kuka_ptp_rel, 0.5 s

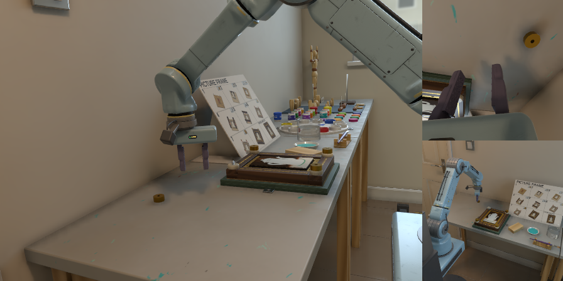R joints -4 38 -4 90 -13 61 47, 617 10 85, 0 0 -100, 91 42 0, 42. Torso joints 397. Base. Camera 203 691 304, 44 -87 -20, -90 -43 -7

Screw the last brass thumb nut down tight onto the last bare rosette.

PTP_REL {A1 1.54, A2 9.53, A3 7.55, A4 -17.29, A5 -8.99, A6 9.51, A7 -27.83}
